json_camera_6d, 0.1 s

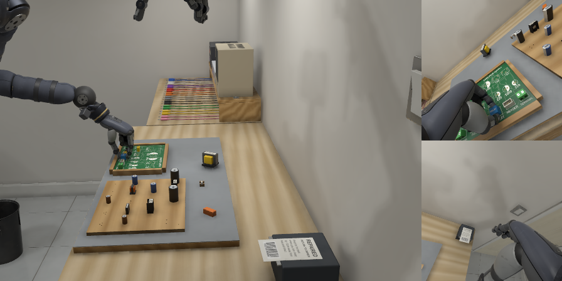R -71 -220 785, 2 94 34, 96 8 -26, 96, tips 15 -12 123, 21 106 124, 4 106 125, -13 107 122, -28 104 102. L -285 47 1476, 4 94 34, -100 6 -4, 3, tips 15 -34 124, 17 -59 125, 7 -45 65, -10 -42 58, -22 -41 52. Camera 585, -2 -94 -34
{"right": {"position": [-0.071, -0.220, 0.785], "rotation": [0.268, -0.330, 0.905, 0.963, 0.075, -0.258], "gripper": 0.096, "thumb": [0.015, -0.012, 0.123], "index": [0.021, 0.106, 0.124], "middle": [0.004, 0.106, 0.125], "ring": [-0.013, 0.107, 0.122], "little": [-0.028, 0.104, 0.102]}, "left": {"position": [-0.285, 0.047, 1.476], "rotation": [0.055, 0.333, -0.941, -0.998, 0.060, -0.037], "gripper": 0.003, "thumb": [0.015, -0.034, 0.124], "index": [0.017, -0.059, 0.125], "middle": [0.007, -0.045, 0.065], "ring": [-0.010, -0.042, 0.058], "little": [-0.022, -0.041, 0.052]}}

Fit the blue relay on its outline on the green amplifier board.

{"right": {"position": [-0.071, -0.220, 0.786], "rotation": [0.268, -0.329, 0.906, 0.963, 0.075, -0.258], "gripper": 0.096, "thumb": [0.015, -0.012, 0.123], "index": [0.021, 0.106, 0.124], "middle": [0.004, 0.106, 0.125], "ring": [-0.013, 0.107, 0.122], "little": [-0.028, 0.104, 0.102]}, "left": {"position": [-0.285, 0.051, 1.477], "rotation": [0.054, 0.325, -0.944, -0.997, 0.061, -0.037], "gripper": 0.000, "thumb": [0.018, -0.056, 0.116], "index": [0.020, -0.037, 0.116], "middle": [0.007, -0.044, 0.064], "ring": [-0.010, -0.042, 0.057], "little": [-0.022, -0.042, 0.051]}}
